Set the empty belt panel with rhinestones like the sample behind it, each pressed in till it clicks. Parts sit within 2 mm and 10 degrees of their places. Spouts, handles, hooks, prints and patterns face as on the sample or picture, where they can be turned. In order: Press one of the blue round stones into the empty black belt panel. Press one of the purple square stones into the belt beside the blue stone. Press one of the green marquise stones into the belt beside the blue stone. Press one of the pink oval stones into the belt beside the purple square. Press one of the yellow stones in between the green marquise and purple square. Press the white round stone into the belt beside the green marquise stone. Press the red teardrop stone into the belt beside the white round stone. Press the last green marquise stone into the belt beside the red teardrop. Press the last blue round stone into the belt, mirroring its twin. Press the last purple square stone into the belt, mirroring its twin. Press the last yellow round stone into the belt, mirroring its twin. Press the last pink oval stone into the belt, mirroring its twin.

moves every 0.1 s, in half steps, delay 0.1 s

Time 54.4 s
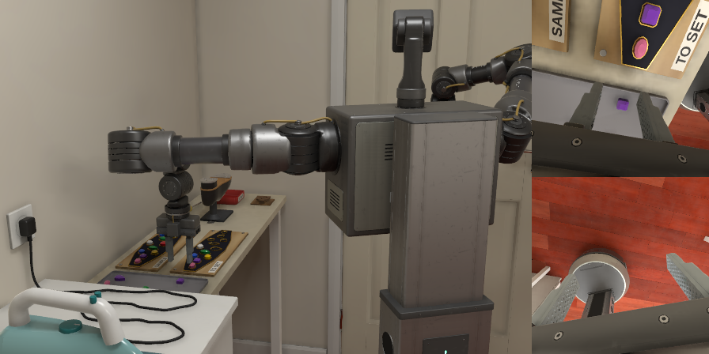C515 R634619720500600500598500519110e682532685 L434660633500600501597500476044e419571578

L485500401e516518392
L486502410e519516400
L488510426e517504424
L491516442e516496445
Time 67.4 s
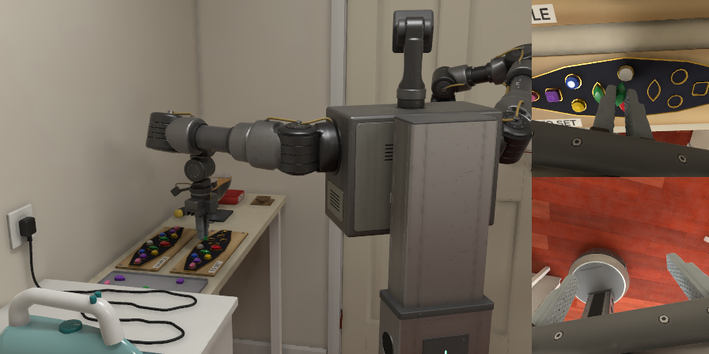C515 R634620720500600500598500519110e682533685 L447660688500600499547500588013e433568634

L521510534501468502500e523510533
L512516519500478500500e516512521
L504512509502488499500
hold
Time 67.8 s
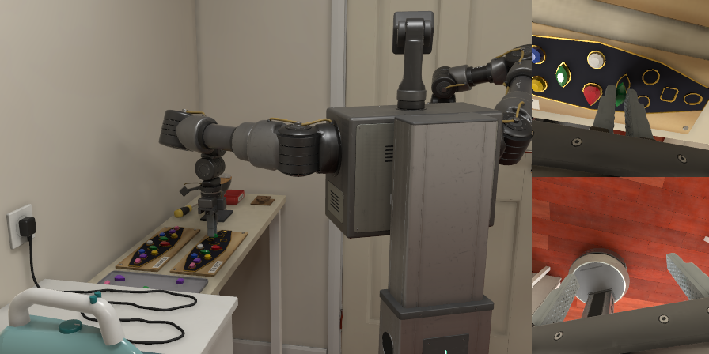C515 R634619720500600500598500519110e682533685 L452663697500600500524500597013e439569642

hold
L500500497500500500500
L500502500
L500510500
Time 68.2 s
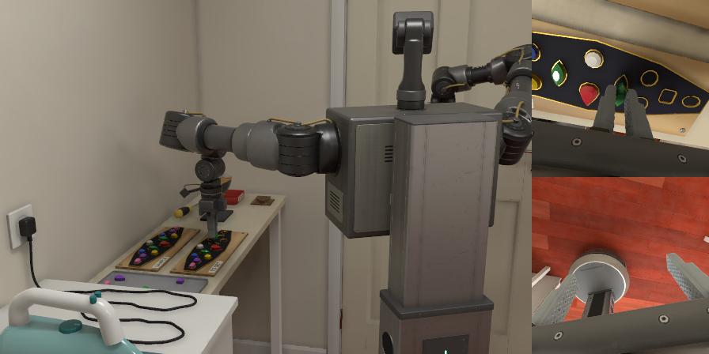C515 R634619720500600500598500519110e682533685 L452663696500600500523500597013e439570642

L501518502500502500500
L500520500
L500518500500502500500
L500518500
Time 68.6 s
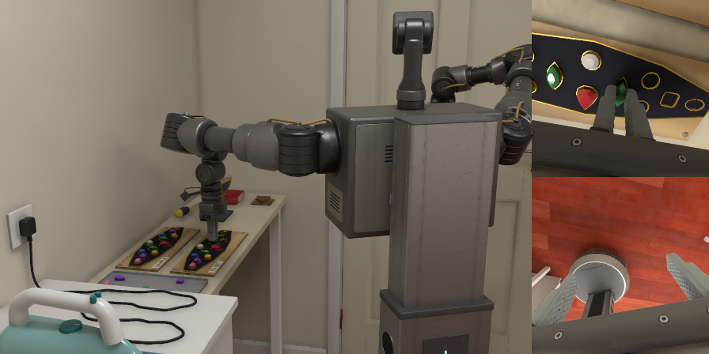C515 R634619720500600500598500519110e682533685 L452666697500600500524500597013e440571643

L500518500
L499520498
L499530498
hold
